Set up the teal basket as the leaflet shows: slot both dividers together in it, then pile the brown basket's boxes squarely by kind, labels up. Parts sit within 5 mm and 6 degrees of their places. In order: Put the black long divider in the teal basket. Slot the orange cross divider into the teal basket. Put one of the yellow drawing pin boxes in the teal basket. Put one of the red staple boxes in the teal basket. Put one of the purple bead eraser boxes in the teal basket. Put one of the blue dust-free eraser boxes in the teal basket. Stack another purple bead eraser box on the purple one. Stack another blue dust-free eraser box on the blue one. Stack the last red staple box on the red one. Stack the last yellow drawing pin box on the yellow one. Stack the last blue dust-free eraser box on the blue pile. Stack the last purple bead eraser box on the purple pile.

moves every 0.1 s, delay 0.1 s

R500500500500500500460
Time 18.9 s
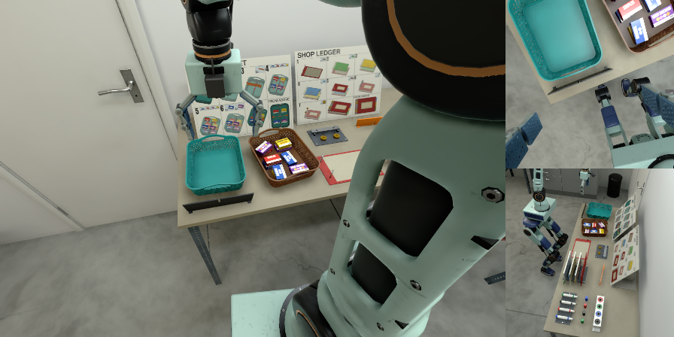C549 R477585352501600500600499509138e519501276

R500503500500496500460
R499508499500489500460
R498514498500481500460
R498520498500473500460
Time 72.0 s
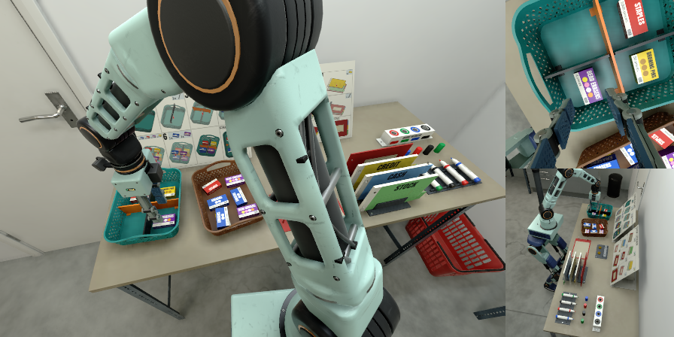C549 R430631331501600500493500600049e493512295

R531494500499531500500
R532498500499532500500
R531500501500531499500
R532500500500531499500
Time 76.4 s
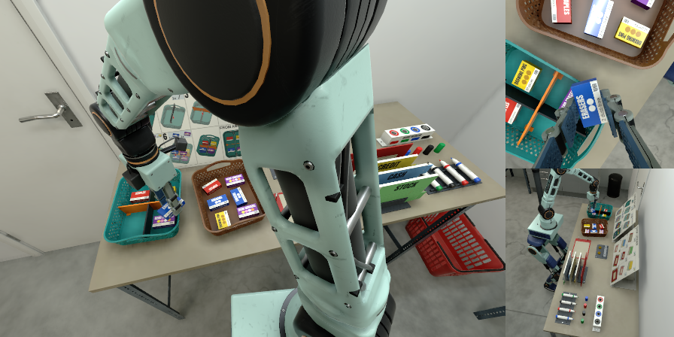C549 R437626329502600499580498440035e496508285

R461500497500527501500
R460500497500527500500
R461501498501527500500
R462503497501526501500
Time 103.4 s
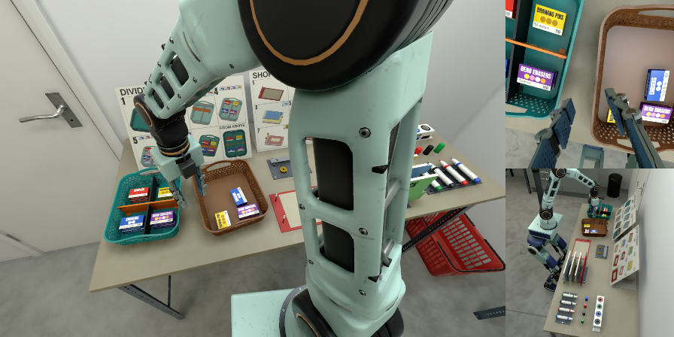C549 R454627336500600499578501563048e507506290

R540503487499523500500
R533507489499519500500
R522511493500512499500
R511511497500506499500
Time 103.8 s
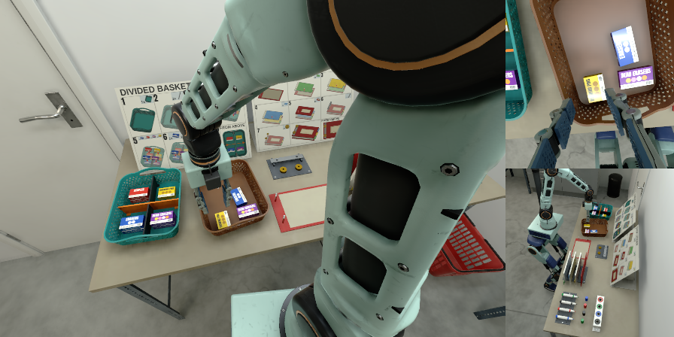C549 R470629331499600499593501536048e514503280

R504506499
hold
hold
R499514501499500499500
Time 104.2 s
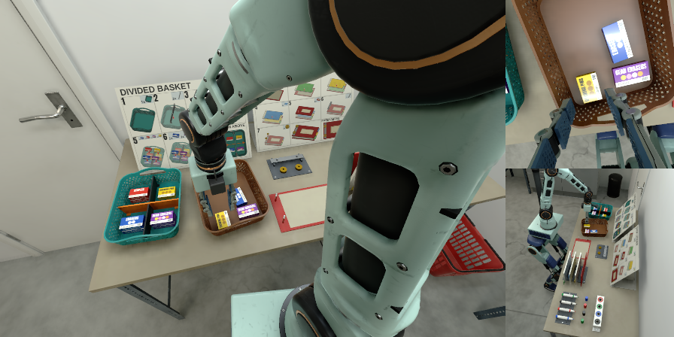C549 R472631331500600499595500533048e515503280

R499528501
R500534501500500499500
R501530500500500499500
R501525499
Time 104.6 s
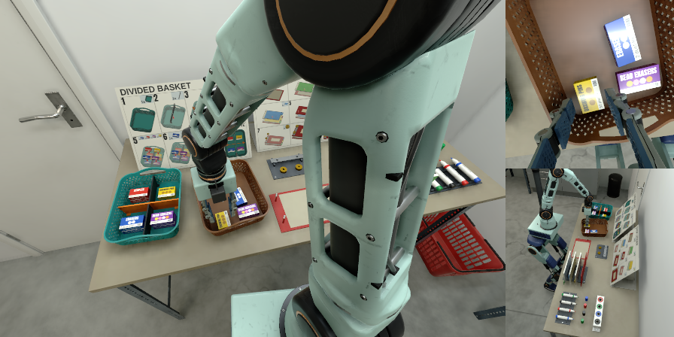C549 R472642331501600498595499533048e510505288

R500518500
R500508500
hold
hold
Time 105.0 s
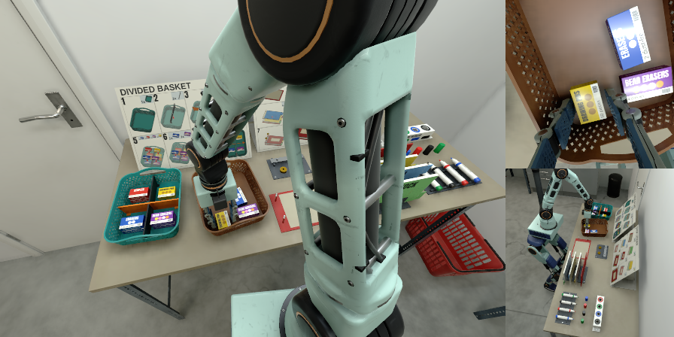C549 R472649331502600498595499532048e507508294

R500500500500500500487
hold
hold
hold
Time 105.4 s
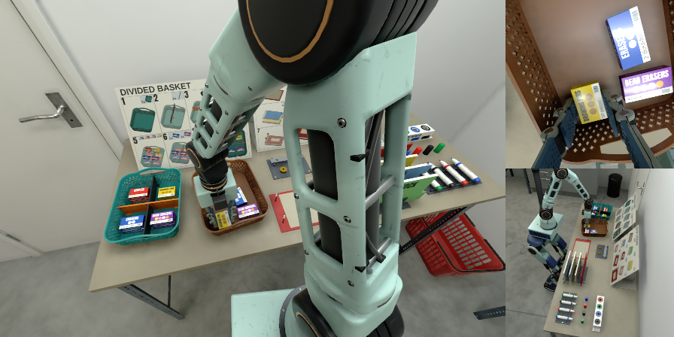C549 R472649331502600498595499532037e507508294

R500498500
R500487500
R499474500
R496460502500503500500
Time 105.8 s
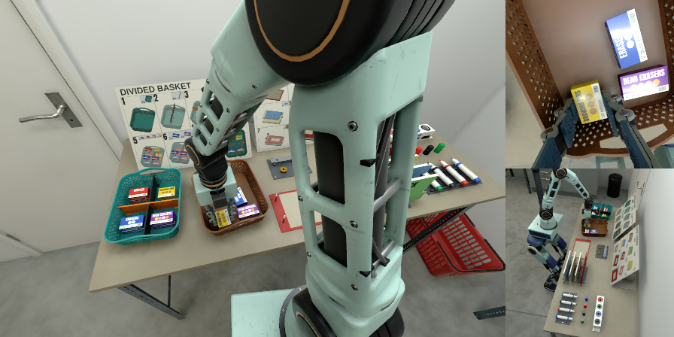C549 R472645331502600498595499532037e508507292

R491453504500508500500
R483462508500517500500
R475475513500525500500
R470488516500529500500
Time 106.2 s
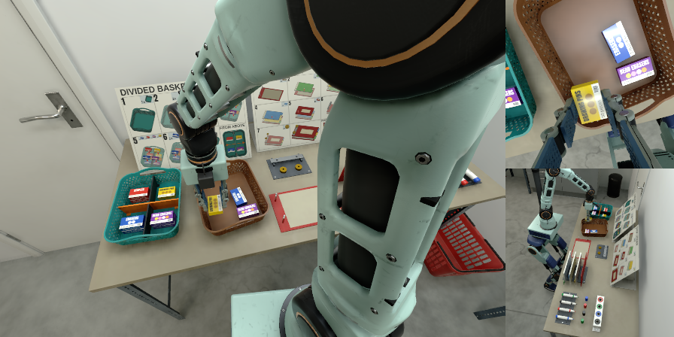C549 R466628334501600499599499514037e512503283

R470496516500530499500
R469499516501531500500
R469501516501531500500
R469500516501531500500
